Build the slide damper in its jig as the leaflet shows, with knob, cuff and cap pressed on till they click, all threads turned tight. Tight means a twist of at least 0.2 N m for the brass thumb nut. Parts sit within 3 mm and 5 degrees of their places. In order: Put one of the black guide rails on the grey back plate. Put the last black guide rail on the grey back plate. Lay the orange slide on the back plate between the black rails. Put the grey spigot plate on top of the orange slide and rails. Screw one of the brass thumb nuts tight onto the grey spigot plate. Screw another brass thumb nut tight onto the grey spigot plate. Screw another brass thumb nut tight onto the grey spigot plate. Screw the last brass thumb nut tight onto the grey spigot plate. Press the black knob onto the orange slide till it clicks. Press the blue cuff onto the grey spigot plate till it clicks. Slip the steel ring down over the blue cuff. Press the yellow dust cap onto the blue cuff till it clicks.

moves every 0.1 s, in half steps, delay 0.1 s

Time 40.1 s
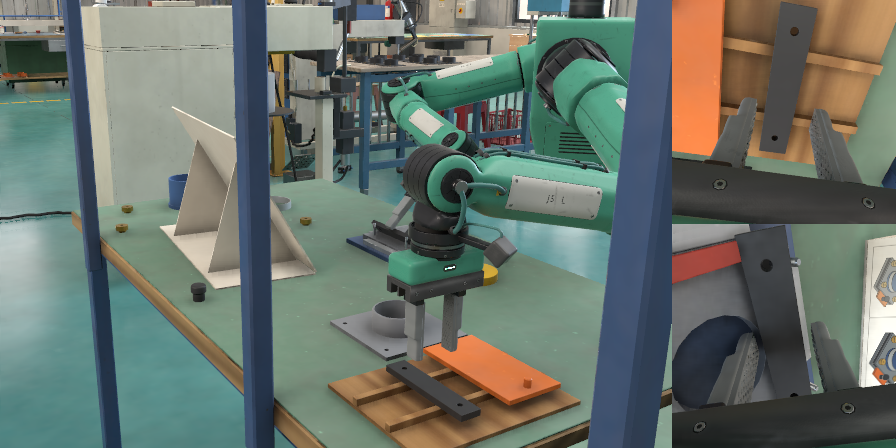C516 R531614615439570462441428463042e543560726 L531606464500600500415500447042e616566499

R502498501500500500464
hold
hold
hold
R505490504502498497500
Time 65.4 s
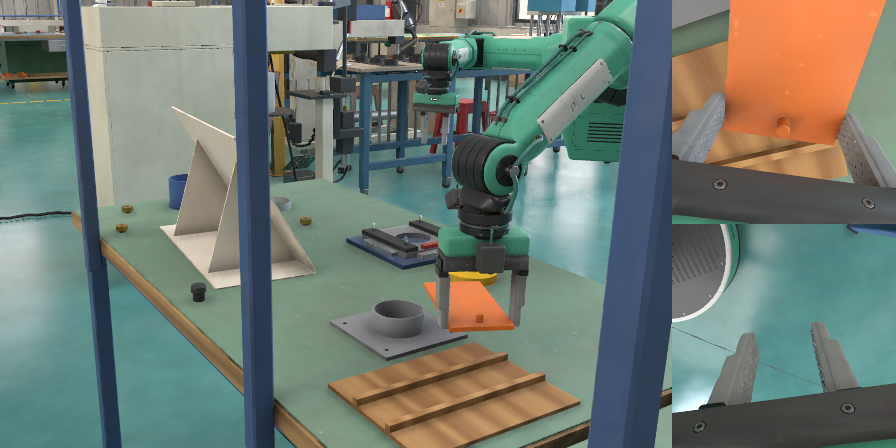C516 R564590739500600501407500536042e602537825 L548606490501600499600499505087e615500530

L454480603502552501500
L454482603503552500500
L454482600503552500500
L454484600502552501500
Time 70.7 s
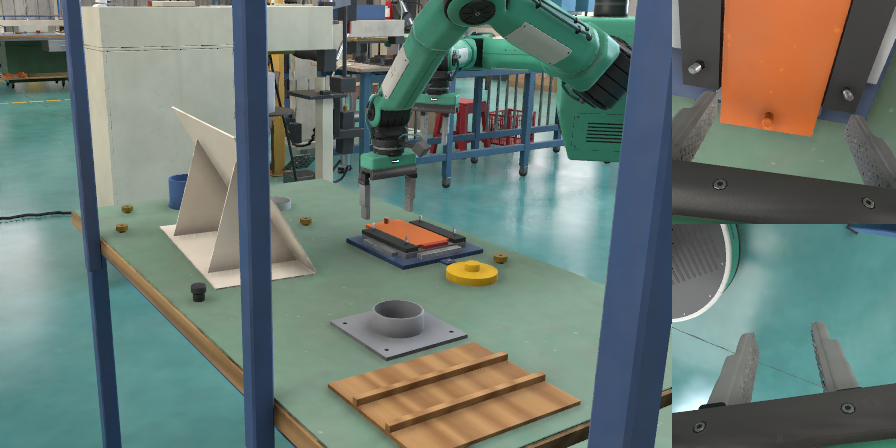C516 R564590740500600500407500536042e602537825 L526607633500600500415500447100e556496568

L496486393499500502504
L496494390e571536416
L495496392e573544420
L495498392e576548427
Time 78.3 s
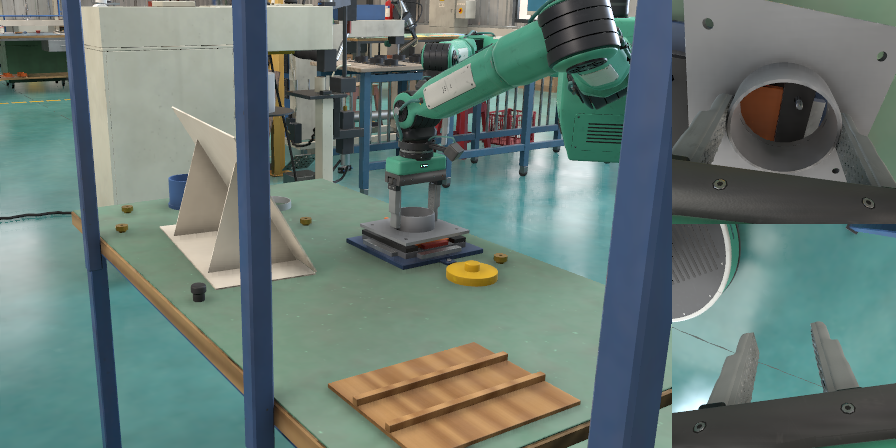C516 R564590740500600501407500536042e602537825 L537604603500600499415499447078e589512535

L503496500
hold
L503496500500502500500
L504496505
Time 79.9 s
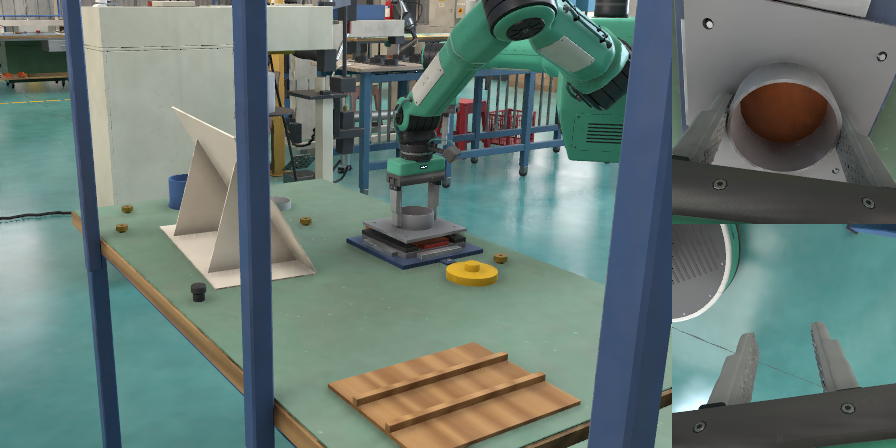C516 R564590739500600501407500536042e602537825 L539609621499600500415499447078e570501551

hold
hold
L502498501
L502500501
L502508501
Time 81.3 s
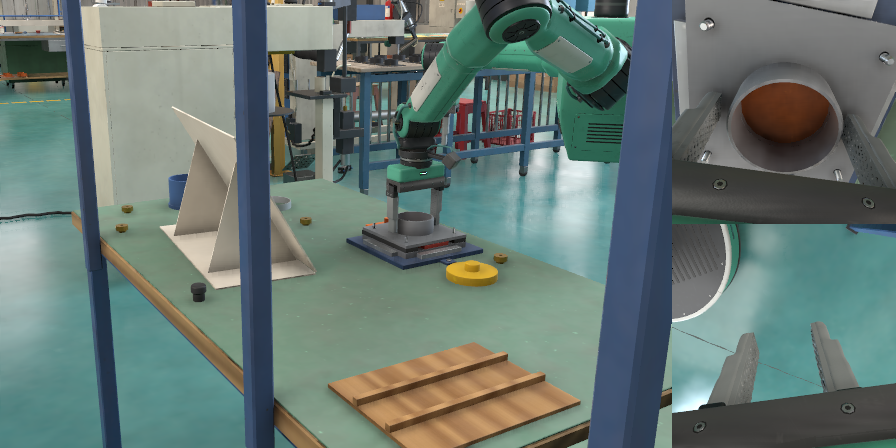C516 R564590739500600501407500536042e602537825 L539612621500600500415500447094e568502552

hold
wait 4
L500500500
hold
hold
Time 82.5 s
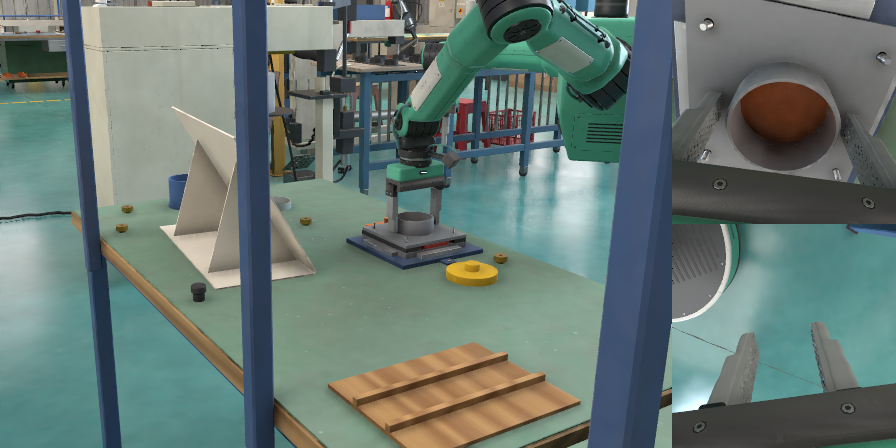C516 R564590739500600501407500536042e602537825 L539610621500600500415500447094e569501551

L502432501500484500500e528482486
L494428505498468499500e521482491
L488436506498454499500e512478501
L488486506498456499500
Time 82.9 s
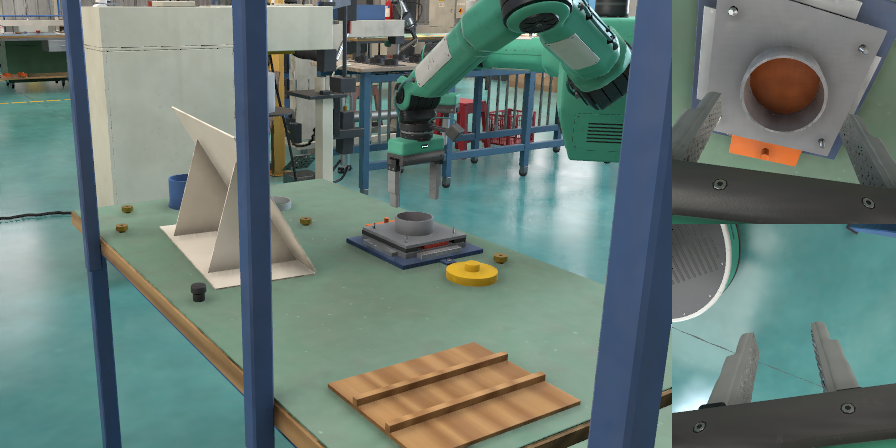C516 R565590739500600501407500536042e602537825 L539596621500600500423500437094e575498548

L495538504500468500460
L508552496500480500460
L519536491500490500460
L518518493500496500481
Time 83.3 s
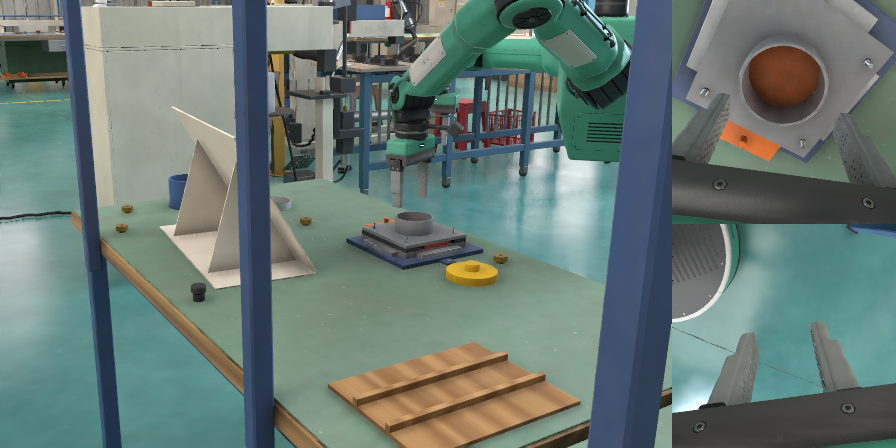C516 R564590740500600501407500536042e602537825 L537598622500600500440500420082e573497550

L508504499
hold
hold
hold
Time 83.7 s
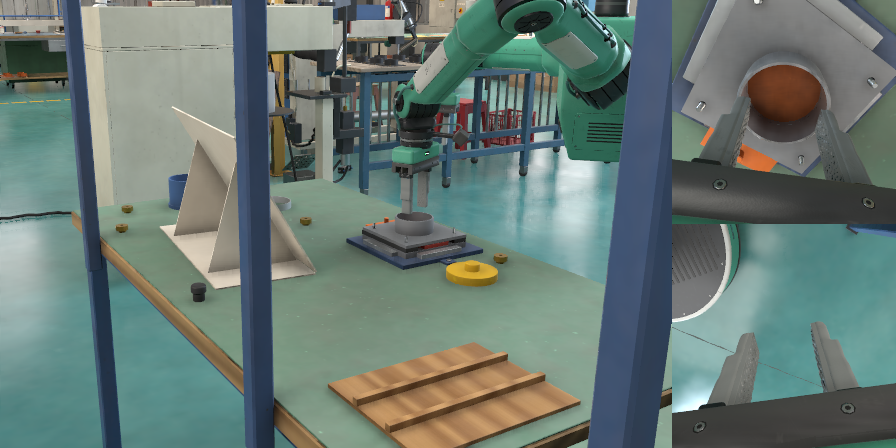C516 R564590739500600501407500536042e602536825 L539602621500600500443500418052e573498549

hold
hold
B502498504
B505494512
B509490521
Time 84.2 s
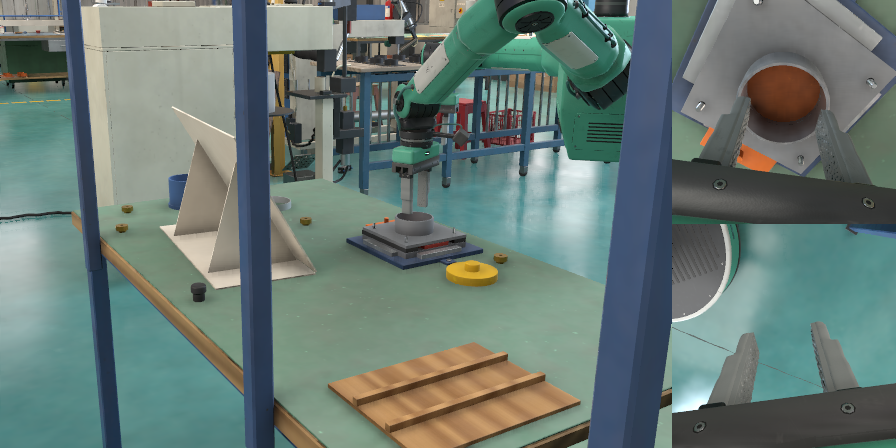C516 R564590739500600501406500535042e601536825 L539602620500600500444500417052e573498549

L500498503 B512486529
B516482537
B519479545
B523476552
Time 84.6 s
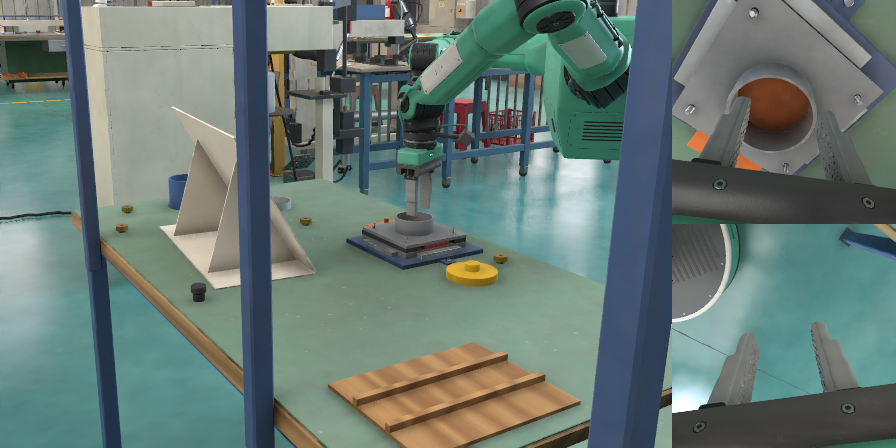C516 R554590737500600501403500526042e586537826 L541602617500600500452500413052e580498549

B526473559
B528470564
B531468570
B533467574
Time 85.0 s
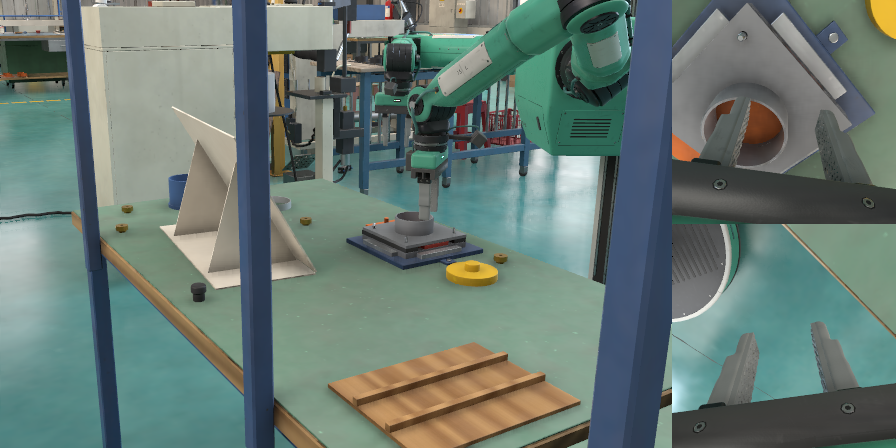C516 R537590731500600501400500508042e554537824 L546602610500600500468500405052e596498550

B535465579
B535464580
B536463582
B538462584
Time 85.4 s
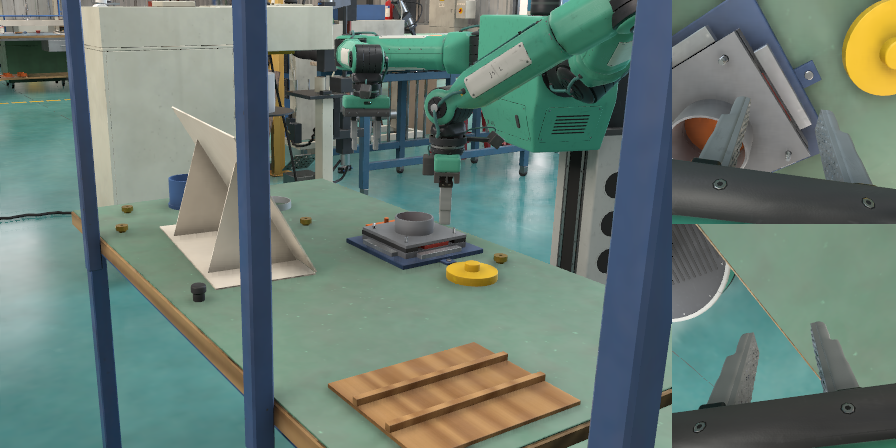C516 R517590718500600500401500484042e513537812 L554602602500600500491500400052e616498556

B538462584
B537463582
B535464580
B535465579
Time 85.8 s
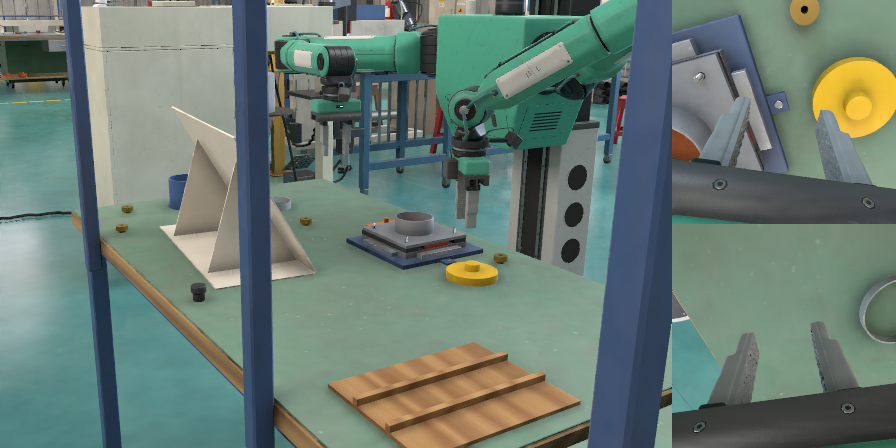C516 R499590699500600500408500460042e472537790 L563602597500600500516500401052e635498567

B533466575
B531468570
B529470565
B526473559
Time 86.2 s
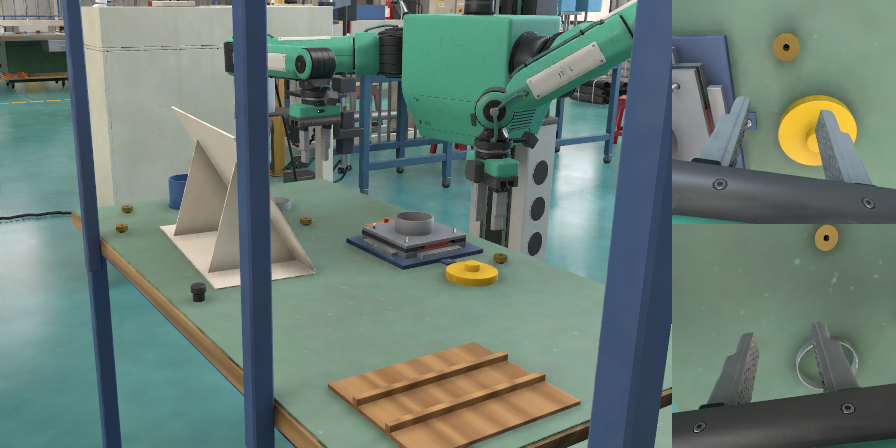C516 R488590680500600500419500441042e441536761 L573602594500600500537500407052e650498581

B523475553
B519479545
B516483538
B512486530
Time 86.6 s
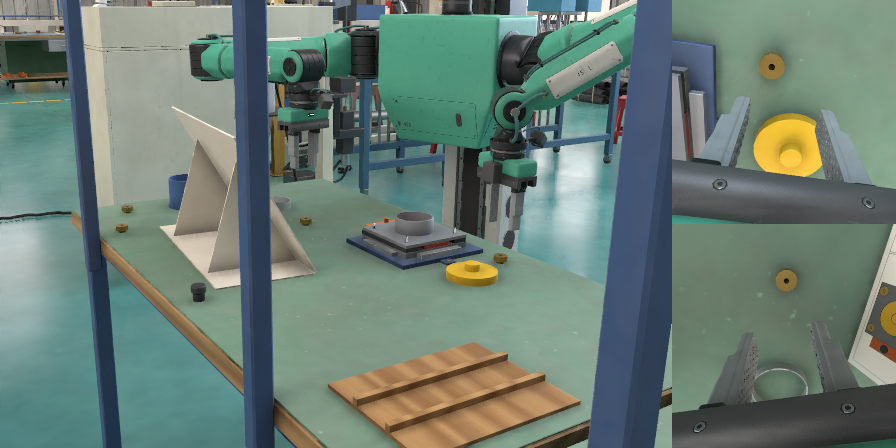C516 R483590665500600500429500430042e423536737 L580602593500600500551500414052e658498593

B509490521
B505494512
hold
hold
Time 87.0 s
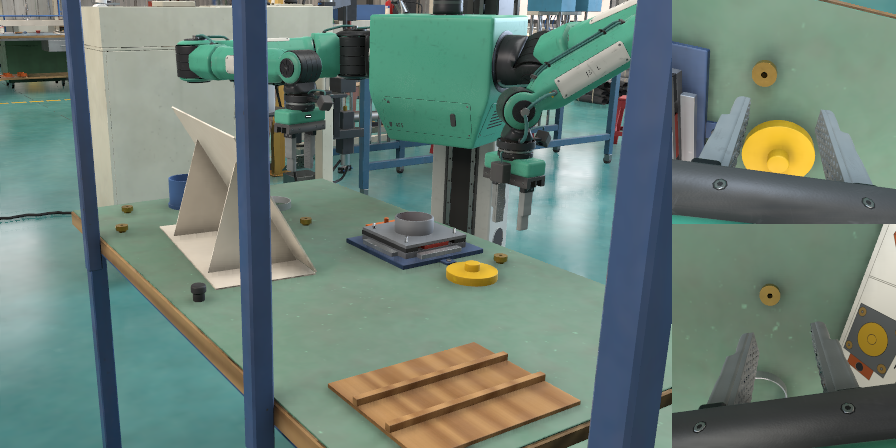C516 R481590660500600500433500426042e416536726 L582602593500600500555500417052e662498598

L500504510500470500500
L497512515500442500500
L494516518498430499500
L496516519500430497500
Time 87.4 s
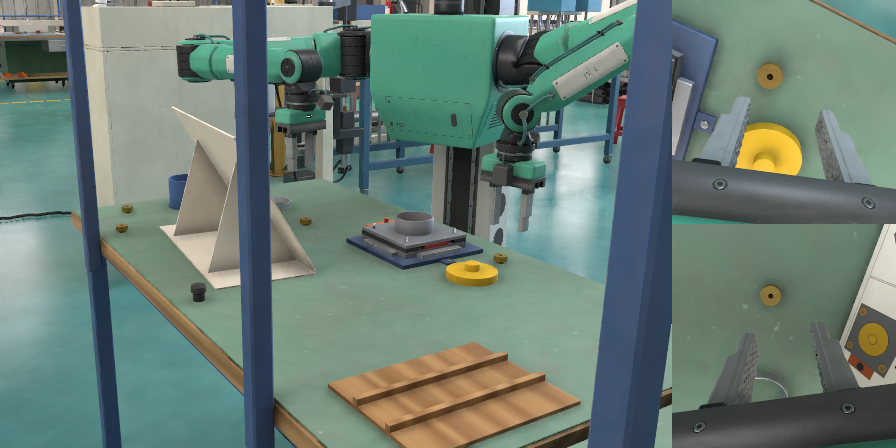C516 R482590660499600500433500426042e416536726 L582604595500600500576500435052e660498597

L497516520501430498500
L497516518500430500500e485508489
L497516518500430500500
L497512518500434500500
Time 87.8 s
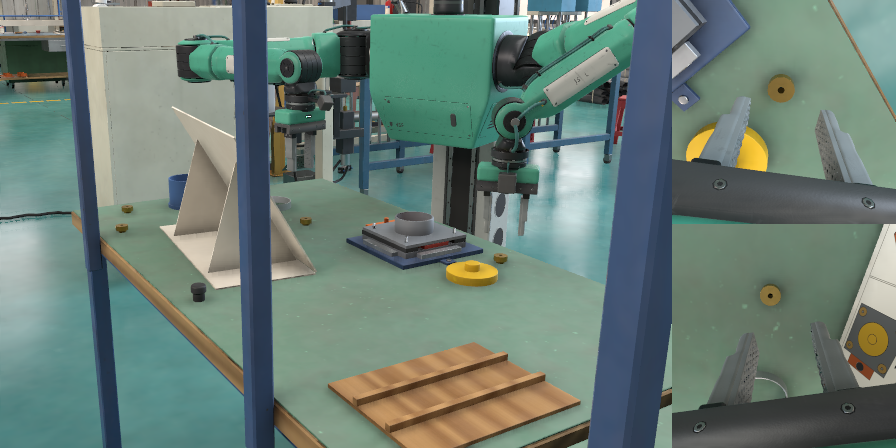C516 R482590660499600500433500426042e416536726 L581608598500600500598500481052e656497595

L498506513500458500500
hold
hold
L500498500
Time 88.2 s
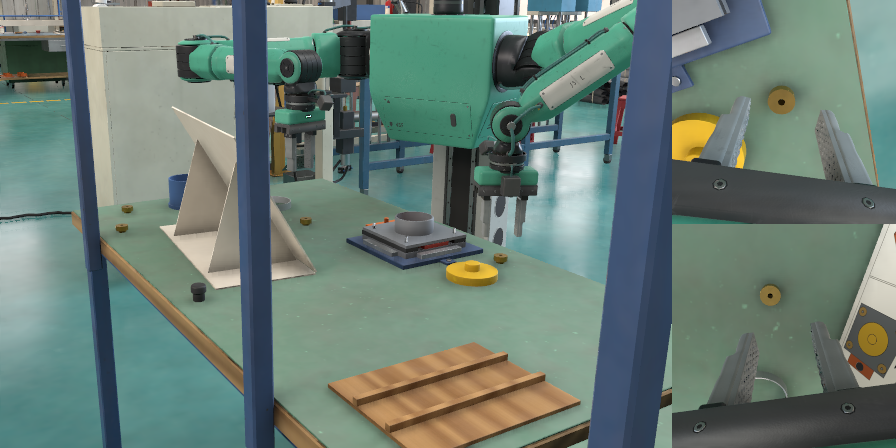C516 R482590660499600500433500426042e416536726 L581609600500600500600500506052e654498594

L500502500
L500516497
L500532493
L501542491
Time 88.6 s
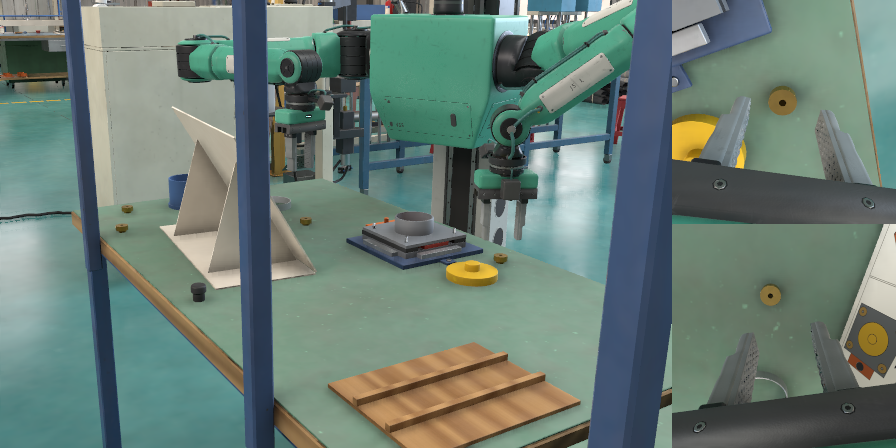C516 R482590660499600500433500426042e416536726 L580612599500600500600500506052e654499594

L501542496
L501534498
L499526502
L500514503
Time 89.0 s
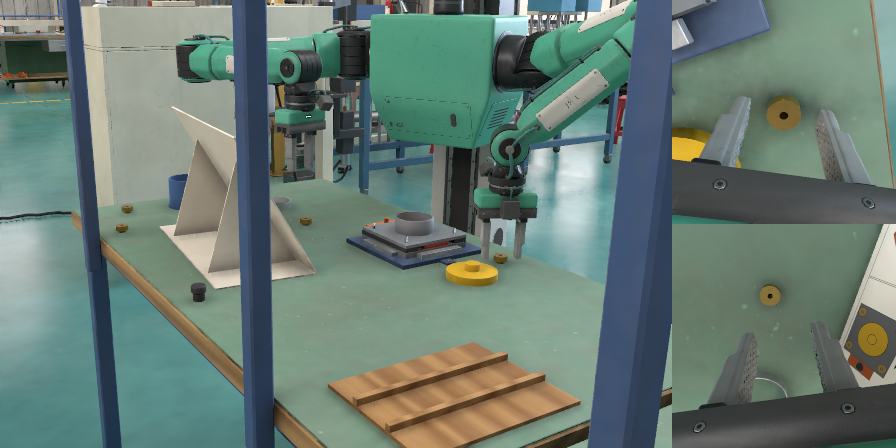C516 R482590660499600500433500426042e416536726 L581620598500600500600500506052e649502590

hold
hold
L500498503499500502460
L500498500500500500460
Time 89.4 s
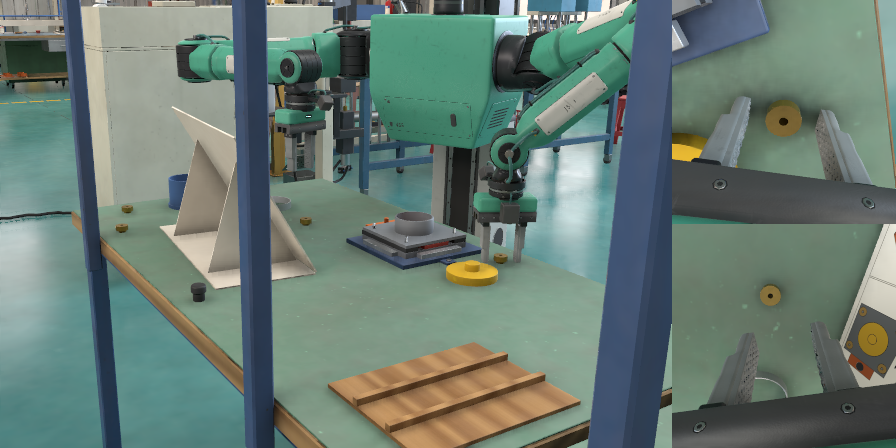C516 R482590660499600500433500426042e416536726 L581621598500600500600500506052e648503590

L500498500500500500460
L500498503500500500471
hold
hold
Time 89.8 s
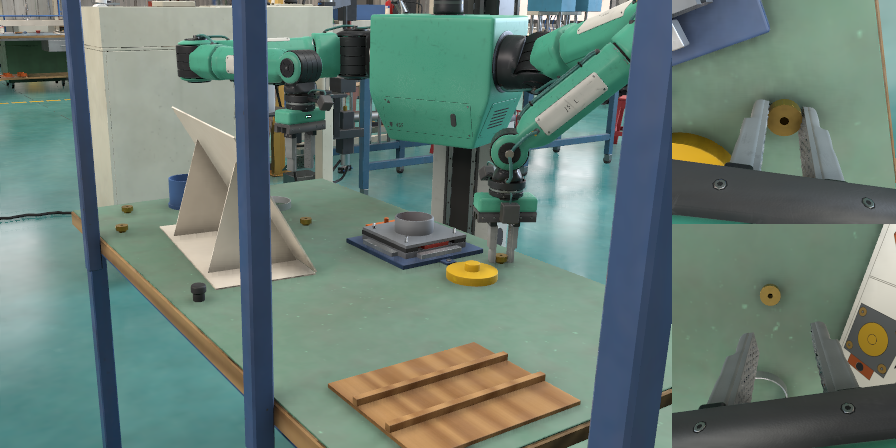C516 R482590660499600500433500426042e416536726 L581621598500600500600500506024e648503590

hold
L498474503500494500500
L494450508500486500500
L481436523500478500500
L466436540500472500500
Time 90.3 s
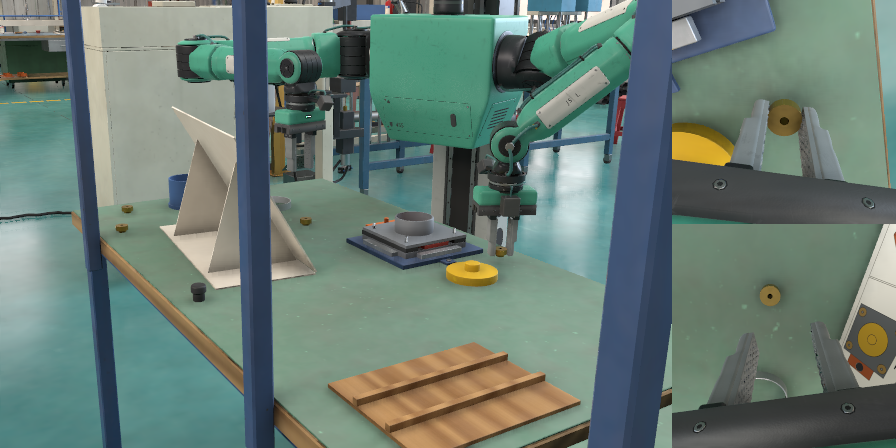C516 R482590660499600500433500426042e416536726 L580617598500600500599500511024e650501591

L451446551501466498500
L441458556501464498500
L440466558500464500500e423474490
L444472553500464500500e428478494
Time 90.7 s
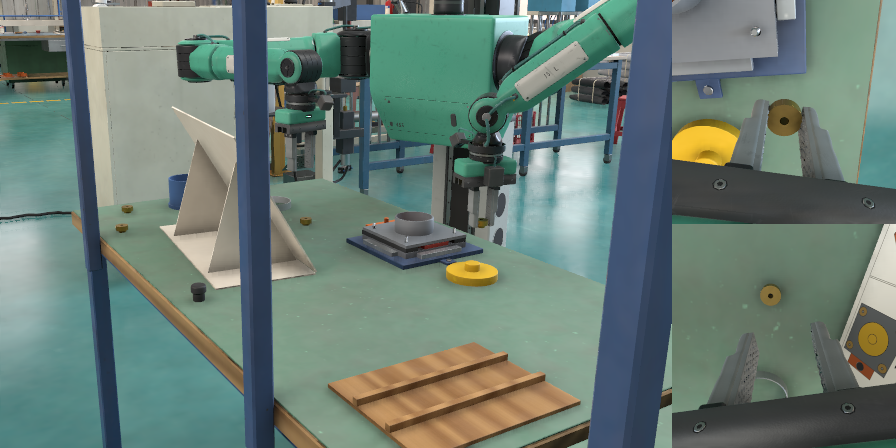C516 R482590660499600500433500426042e416536726 L570605608500600500594500534024e641493591

L456476543500470500500e437482498
L469482532500478500500
L484490518502488501500
L495496506
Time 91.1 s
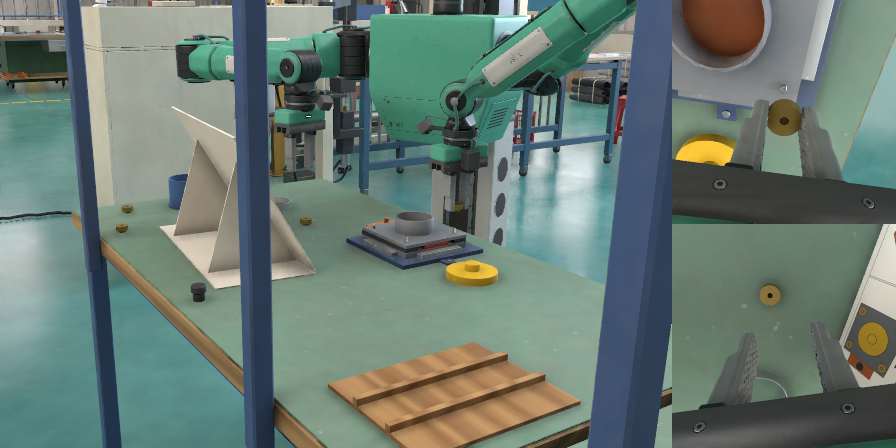C516 R482590660499600500433500426042e416536726 L560600617500600499584500554024e628488591

hold
hold
hold
hold
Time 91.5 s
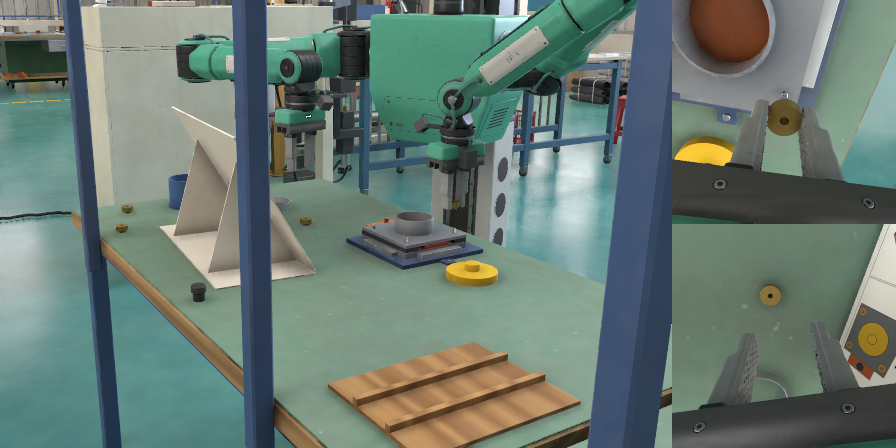C516 R482590660499600500433500426042e416536726 L559600617500600500583500555024e628488591

L503516500
L507532498
L508536496
L505530496
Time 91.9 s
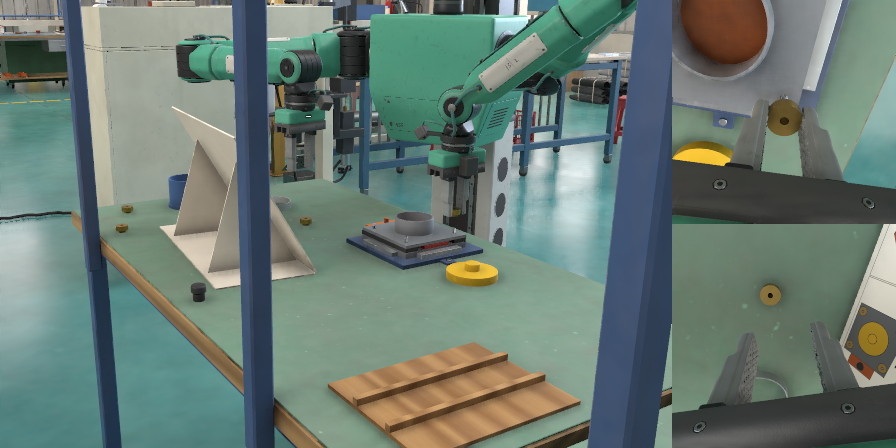C516 R482590660499600500433500426042e416536726 L560604617500600500583500555024e626490590

L503522500
L502518501
L502516501
L502514501
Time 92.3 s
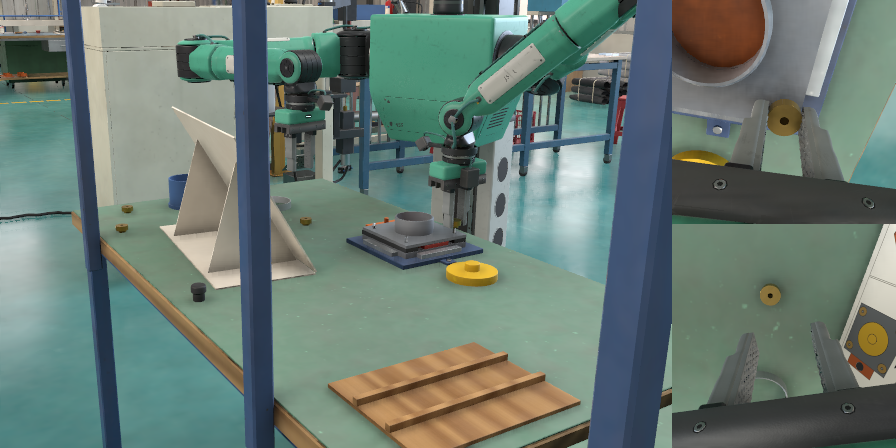C516 R482590660499600500433500426042e416536726 L560610616500600500583500555024e624493588

L502508501
hold
hold
L500500503499546502500
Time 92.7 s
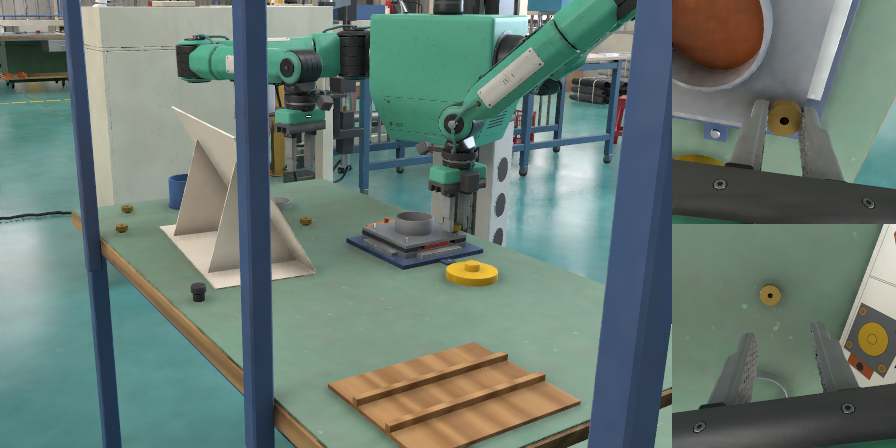C516 R482590660499600500433500426042e416536726 L560611616500600500583500555024e623494587

L500500503499594502500
L500500503499612502500e496498499
L500500503500616503500e516524492
L500500503499616504500e523526489
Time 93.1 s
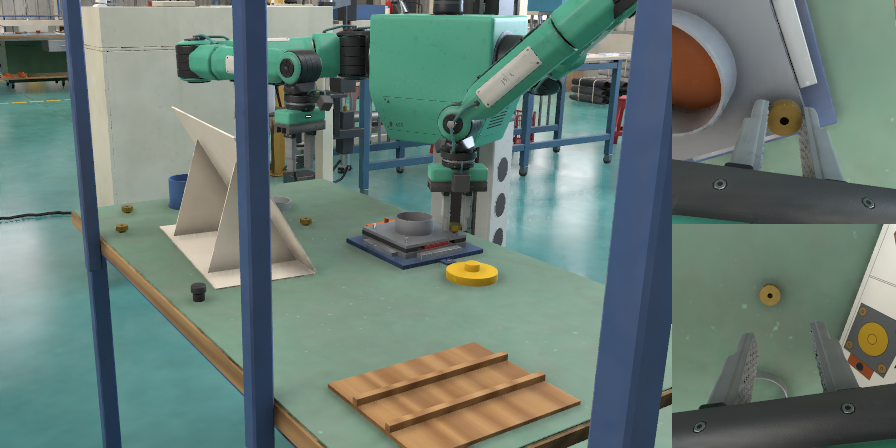C516 R481590660500600500433500426042e416536726 L560611616500600500600500495024e622493588

L503500502501616506500
L503500502499614504500
L500500503500616503500e497496500
L502500501500614503500
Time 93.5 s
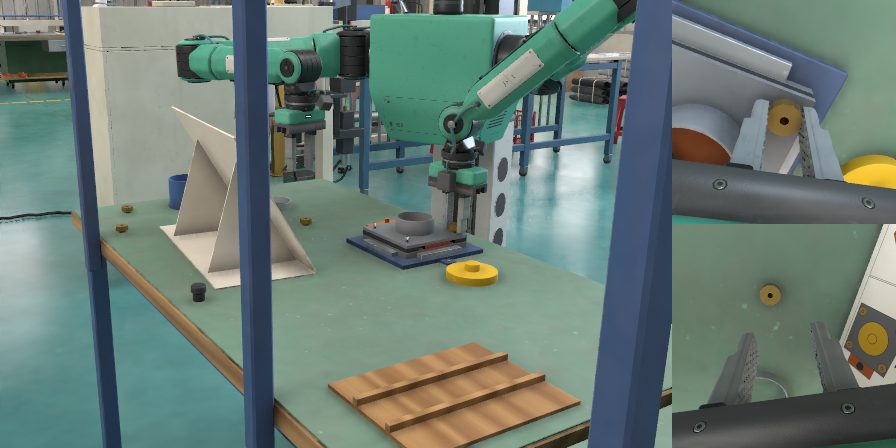C516 R481590660499600500433500426042e416536726 L560611616500600500561500421024e624495587

L502500501502614504500
L502500501502614504500
L502500501500614503500
L503500500500616503500e501502498
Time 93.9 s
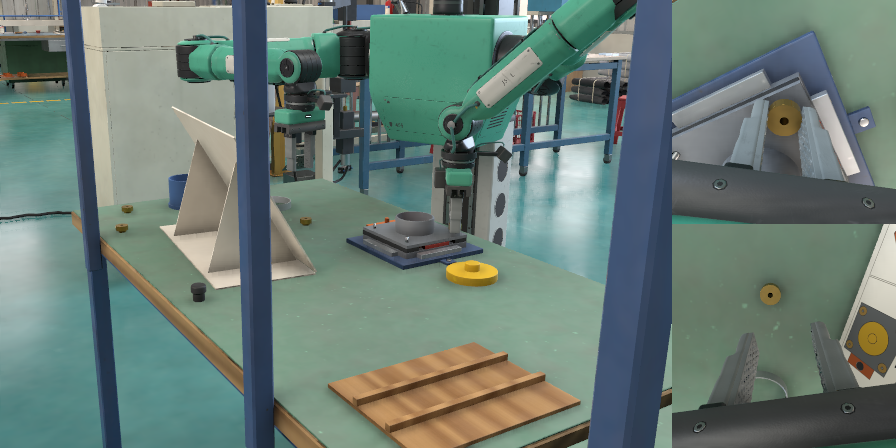C516 R482590660499600500433500426042e416537726 L560611616500600501482500402024e622494587

L503500500500616503500e523526489
L503500500500614503500
L501500498500614503500e505508496
L501500498499614504500
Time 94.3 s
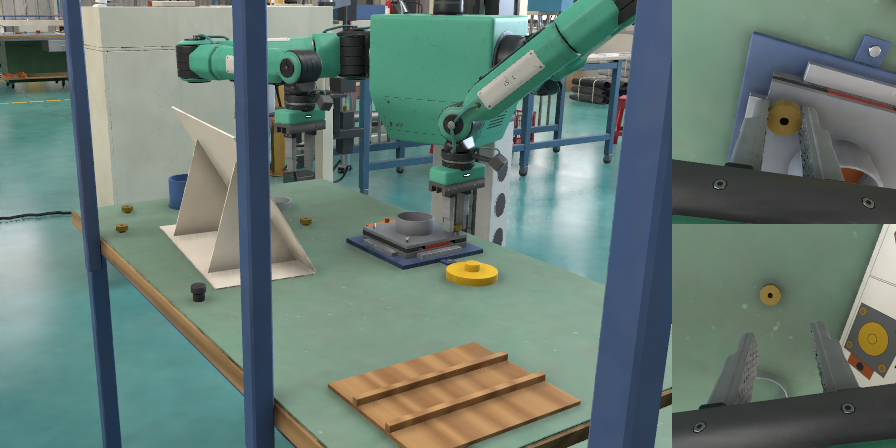C516 R482590660499600500433500426042e416537726 L560611617500600501414501449024e624496587

L501500498499614504500
L500500497499614504500
L500500497499614504500
L500498497499616504500e497498500
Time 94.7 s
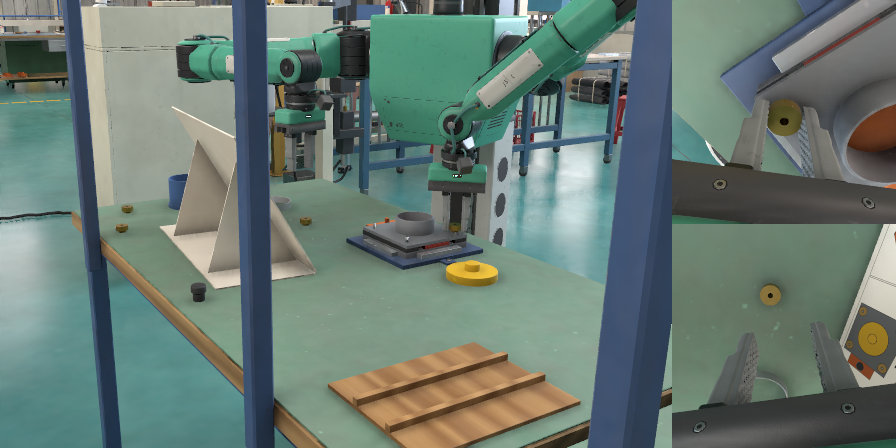C516 R482590660499600500433500426042e416537726 L560611617501600501405501530024e623495587

L500498497498614506500
L498498499500614507500e510510497
L498498499501614506500e519524491
L498498499501614506500
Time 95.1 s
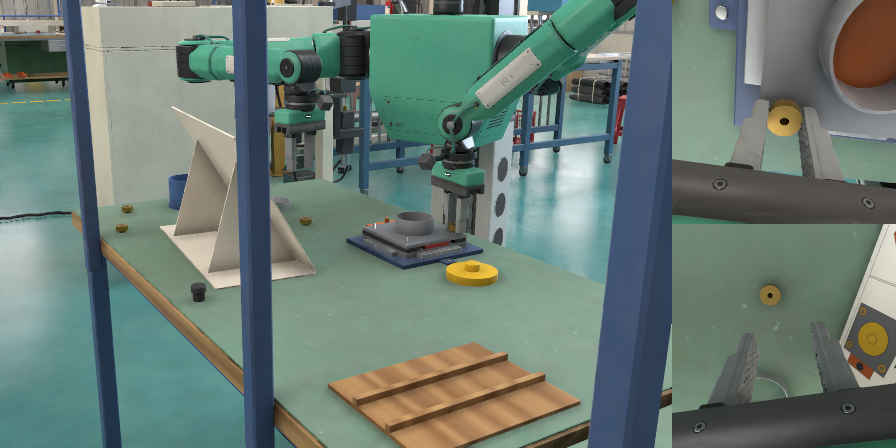C516 R482590660499600500433500426042e416537726 L561611616501600500460500592024e622494587

L500498500501606506500e504506501
L499498502500568503500
hold
L499498502502504501500
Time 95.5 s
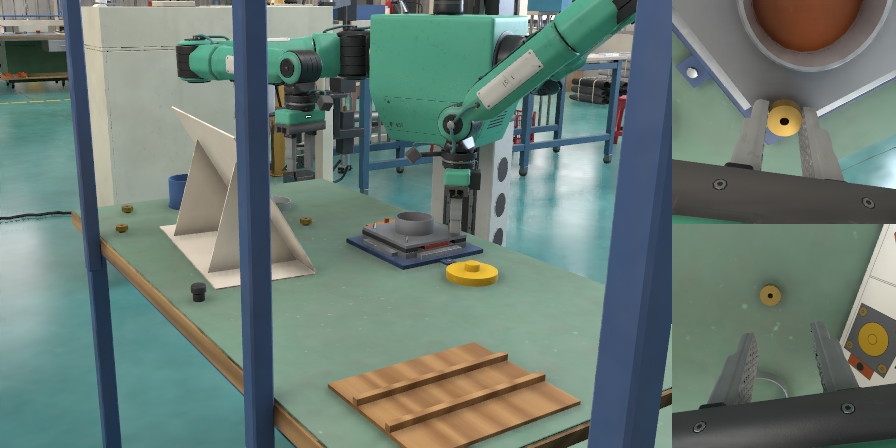C516 R482590660499600500433500426042e416537726 L560612616501600500519500598024e623496587

hold
hold
L499498502502452501511
L499498502500402500500e508512496
L500500503501380498500
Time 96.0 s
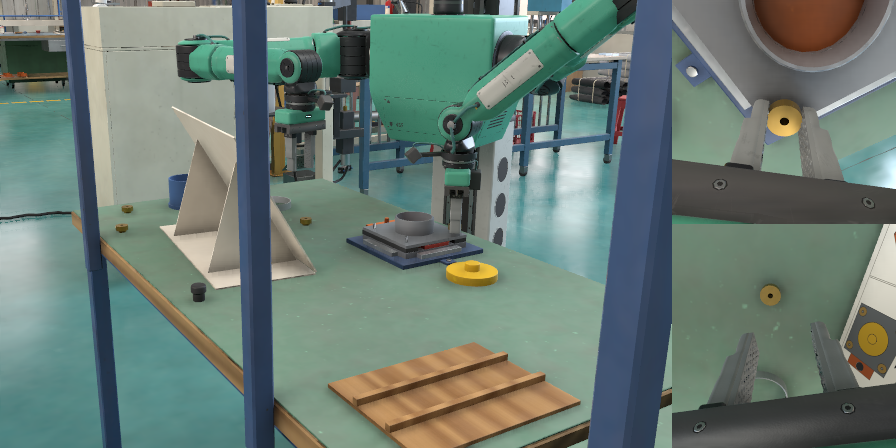C516 R482590660499600500433500426042e416536726 L560611616500600500508500600032e624496587

L500500503501380498500
L502498501501382498500e507512498
L502498501500382497500
L500500503500380497500e506514495
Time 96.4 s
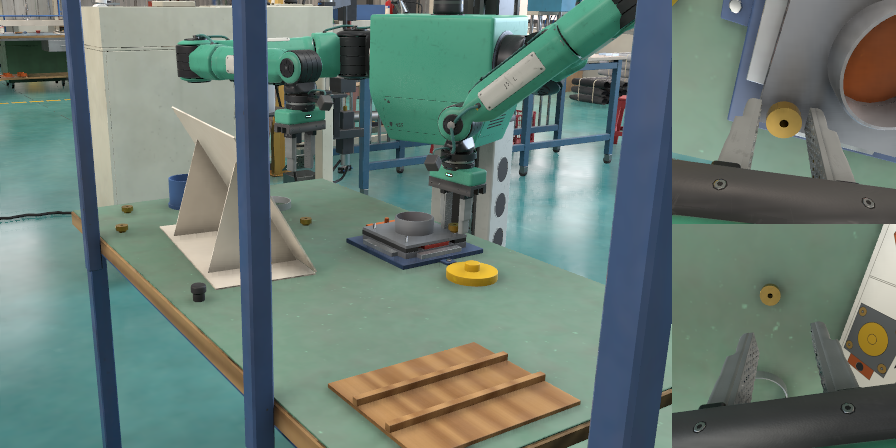C516 R482590660499600500433500426042e416536726 L560611616500600501428500570035e625498586

L500498503501380498500
L500498503501382498500
L500498503500382497500e506510495
L500500503501382496500
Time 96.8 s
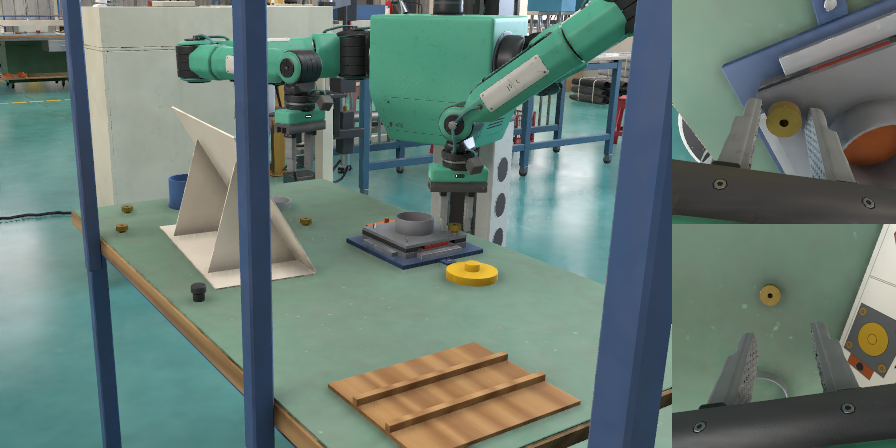C516 R482590660499600500433500426042e416537726 L560611616499600501401500489035e627500586

L502500501501382498500
L500498500501382498500e506510499
L500498503500382497500
L500498503500382497500e505514496
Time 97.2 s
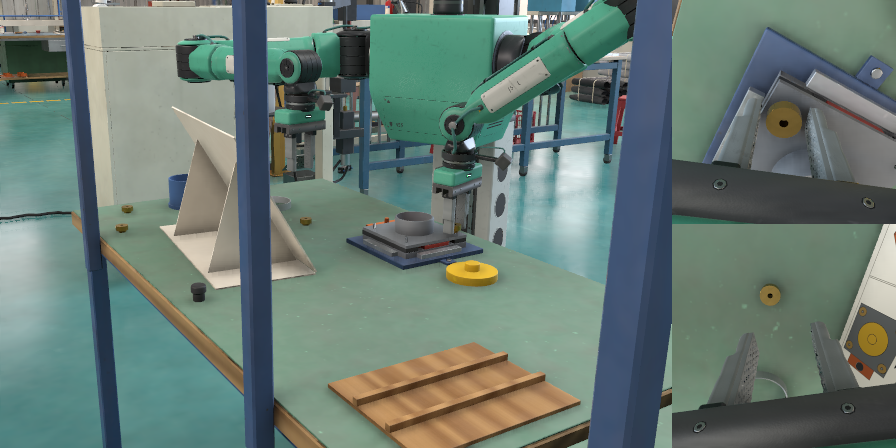C516 R482590660499600500433500426042e416536726 L560612616499600501445500417035e629502585

L500498503501382498500
L502500501501382498500
L502500501500382497500e490494500
L500498503501380496500e487486501
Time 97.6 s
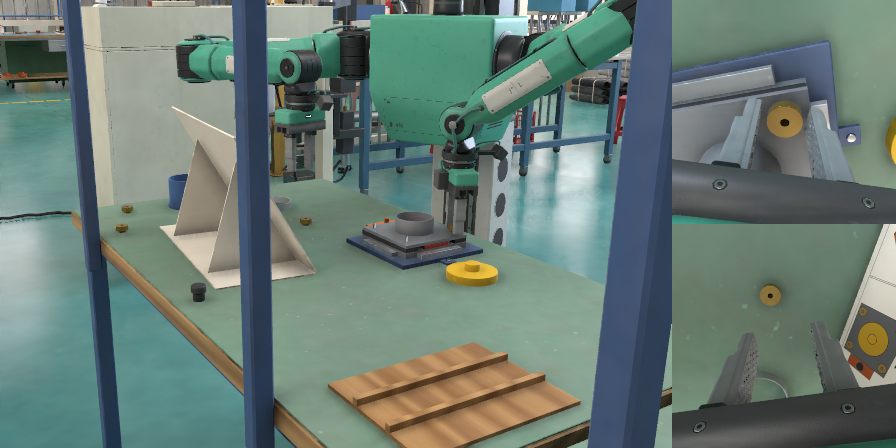C516 R482590660499600500433500426042e416537726 L560612616499600501529501404035e630504585

L499498502501382498500
L500498500501382498500
L502500501501382498500
L500498503500380497500e504512495
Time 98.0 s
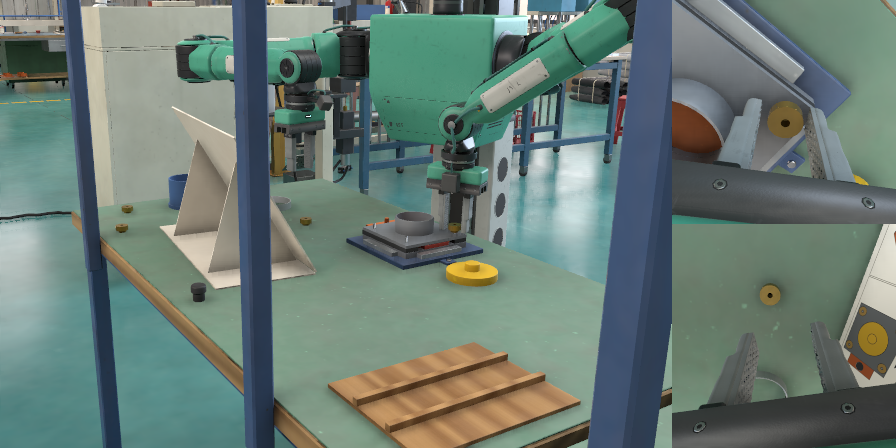C516 R482590660499600500433500426042e416536726 L560612616499600500592501461035e629503585

L500498503500382497500
L502498501500382497500
L502500501501390498465e507512498
L500498503500432500500
